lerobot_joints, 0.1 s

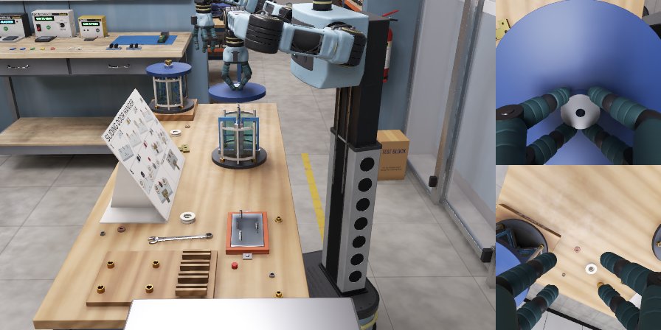R joints 100 92 -80 116 -81 107 100, 366 -411 321, 2 1 -100, -26 96 1, 40, tips 19 -28 131, 19 28 131, -19 28 131, -19 -29 131. L joints 103 15 -91 110 -77 88 -101, 337 -28 273, 0 1 -100, -96 27 0, 14, tips 20 16 129, 19 -14 130, -19 -9 129, -19 11 129. Torso joints 808. Base. Camera 732 1530 755, -24 -87 -44, -96 27 -1
{"right_j1.pos": 100.2, "right_j2.pos": 91.8, "right_j3.pos": -80.1, "right_j4.pos": 116.2, "right_j5.pos": -81.0, "right_j6.pos": 106.8, "right_j7.pos": 100.5, "right_grip.pos": 36, "right_thumb_x.pos": 18.6, "right_thumb_y.pos": -27.9, "right_thumb_z.pos": 130.8, "right_index_x.pos": 18.6, "right_index_y.pos": 28.4, "right_index_z.pos": 130.6, "right_middle_x.pos": -18.6, "right_middle_y.pos": 28.2, "right_middle_z.pos": 130.9, "right_ring_x.pos": -18.6, "right_ring_y.pos": -28.7, "right_ring_z.pos": 131.0, "left_j1.pos": 103.5, "left_j2.pos": 14.7, "left_j3.pos": -91.0, "left_j4.pos": 110.4, "left_j5.pos": -76.9, "left_j6.pos": 88.0, "left_j7.pos": -100.6, "left_grip.pos": 13, "left_thumb_x.pos": 20.3, "left_thumb_y.pos": 16.1, "left_thumb_z.pos": 129.4, "left_index_x.pos": 18.6, "left_index_y.pos": -14.5, "left_index_z.pos": 130.0, "left_middle_x.pos": -18.6, "left_middle_y.pos": -8.7, "left_middle_z.pos": 128.7, "left_ring_x.pos": -18.6, "left_ring_y.pos": 11.4, "left_ring_z.pos": 129.5, "t1.pos": 808.1, "forward.pos": 0.0, "left.pos": 0.0, "turn_left.pos": 0.0}

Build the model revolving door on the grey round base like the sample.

{"right_j1.pos": 100.3, "right_j2.pos": 91.7, "right_j3.pos": -80.1, "right_j4.pos": 116.3, "right_j5.pos": -80.9, "right_j6.pos": 106.8, "right_j7.pos": 100.7, "right_grip.pos": 36, "right_thumb_x.pos": 18.7, "right_thumb_y.pos": -28.3, "right_thumb_z.pos": 131.0, "right_index_x.pos": 18.6, "right_index_y.pos": 29.2, "right_index_z.pos": 130.6, "right_middle_x.pos": -18.6, "right_middle_y.pos": 28.7, "right_middle_z.pos": 131.0, "right_ring_x.pos": -18.6, "right_ring_y.pos": -28.7, "right_ring_z.pos": 131.0, "left_j1.pos": 100.8, "left_j2.pos": 12.1, "left_j3.pos": -93.8, "left_j4.pos": 110.3, "left_j5.pos": -80.6, "left_j6.pos": 84.7, "left_j7.pos": -98.4, "left_grip.pos": 0, "left_thumb_x.pos": 18.5, "left_thumb_y.pos": -4.4, "left_thumb_z.pos": 119.5, "left_index_x.pos": 19.6, "left_index_y.pos": 19.5, "left_index_z.pos": 108.0, "left_middle_x.pos": -17.6, "left_middle_y.pos": 18.3, "left_middle_z.pos": 111.7, "left_ring_x.pos": -17.6, "left_ring_y.pos": -18.6, "left_ring_z.pos": 110.5, "t1.pos": 808.2, "forward.pos": 0.0, "left.pos": 0.1, "turn_left.pos": 0.0}
